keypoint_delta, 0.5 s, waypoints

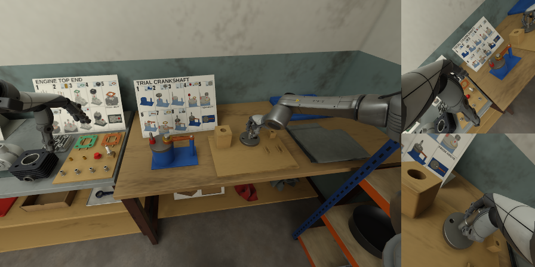R 259 572 641, -2 99 11, -15 -11 98, 15, tips 17 38 132, 26 70 134, 6 70 133, -11 44 72. L -360 306 348, 0 100 0, -15 0 -99, 104, tips 9 10 133, 25 -112 135, 6 -113 135, -11 -113 131. Base. Camera 631, 0 66 75, 100 0 0

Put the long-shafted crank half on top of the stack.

R500484501498499514503502485t507534481i497485495m500486493 L500500501500501500500501500 B500500500
